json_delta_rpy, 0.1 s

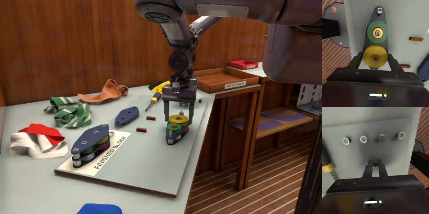R 414 -258 32, 0 0 -100, -100 0 0, 17. L 389 -33 57, 0 0 -100, 100 -1 0, 75. Base. Camera 223 736 416, 27 -89 -37, -96 -29 0

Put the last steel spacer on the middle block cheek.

{"right": {"grip": 0.07}, "left": {"grip": 0.77}}
